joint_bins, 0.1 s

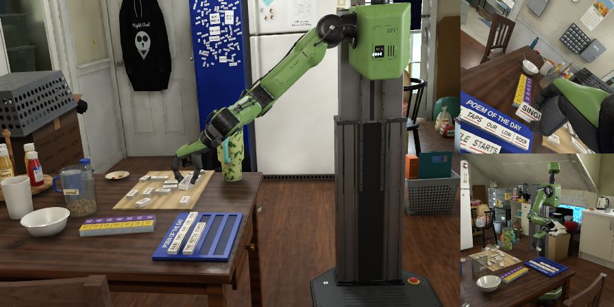R joints 15 49 72 -92 84, 409 -645 166, -8 -15 -99, -17 -97 16, 21, tips 14 29 124, 23 65 125, 6 65 125, -10 43 56. Torso joints 764. Base. Camera 1810 -370 653, -96 -9 -28, -8 99 -7

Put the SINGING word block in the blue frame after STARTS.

117 125 132 138 134 18 128 128 128 128 128 128 128 128 128 128 128 128 128 128 128 128
